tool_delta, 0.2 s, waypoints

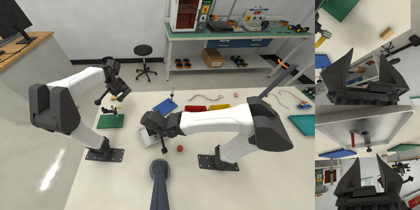R -24 565 288, -36 69 63, -86 2 -51, 48. L -258 523 481, 5 92 39, -68 -26 69, 75. Camera 639, 0 78 62, 100 0 0

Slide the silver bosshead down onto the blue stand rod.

R500503509500499499497
